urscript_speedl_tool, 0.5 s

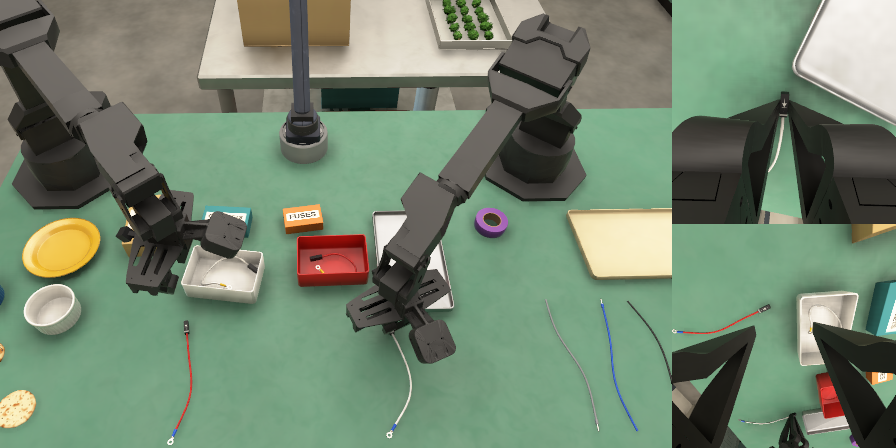R -226 622 397, -3 100 4, 12 -4 99, 52. L 96 724 364, 0 100 -1, 91 0 41, 7. Camera 736, 1 78 62, 100 -1 0

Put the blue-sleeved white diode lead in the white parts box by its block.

speedl(in_tool([0.097, -0.126, -0.105, 0.03, -0.04, 0.02]), a=5) # right
rq_move(2) # right
speedl(in_tool([-0.001, -0.001, 0.000, 0.00, 0.00, 0.00]), a=5) # left
rq_move(249) # left
